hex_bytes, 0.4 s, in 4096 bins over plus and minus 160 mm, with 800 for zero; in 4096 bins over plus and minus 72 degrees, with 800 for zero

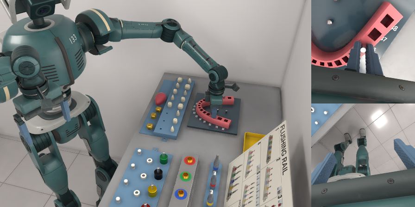R -311 553 610, 0 100 0, -67 0 -75, 110. L 235 868 1027, 0 100 0, -8 0 -100, 11. Base. Camera 923, -2 62 79, 100 3 0

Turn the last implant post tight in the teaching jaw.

8008008008008008000007FA7FA80080A804917ED9800800800
